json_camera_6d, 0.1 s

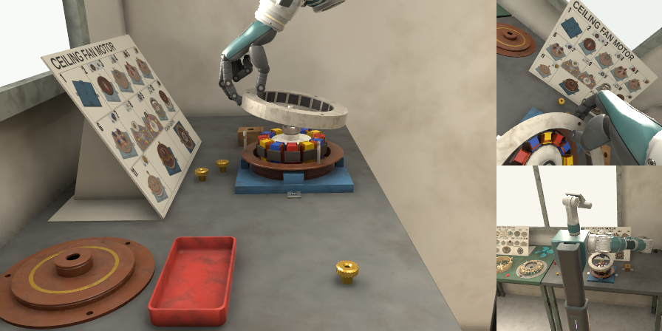R -2 -131 873, 12 94 32, -99 9 10, 20, tips 16 26 125, 23 61 125, 9 62 125, -10 43 56, -22 42 51. Base. Camera 332, -4 -94 -34
{"arm": {"position": [-0.002, -0.131, 0.873], "rotation": [-0.062, 0.333, -0.941, -0.991, 0.090, 0.098], "gripper": 0.020, "thumb": [0.016, 0.026, 0.125], "index": [0.023, 0.061, 0.125], "middle": [0.009, 0.062, 0.125], "ring": [-0.010, 0.043, 0.056], "little": [-0.022, 0.042, 0.051]}, "base": [0.000, 0.000, 0.000]}

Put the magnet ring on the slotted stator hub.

{"arm": {"position": [-0.002, -0.129, 0.874], "rotation": [-0.063, 0.332, -0.941, -0.988, 0.110, 0.105], "gripper": 0.005, "thumb": [0.022, 0.071, 0.102], "index": [0.021, 0.046, 0.120], "middle": [0.005, 0.040, 0.115], "ring": [-0.010, 0.043, 0.056], "little": [-0.021, 0.042, 0.051]}, "base": [0.000, 0.000, 0.000]}
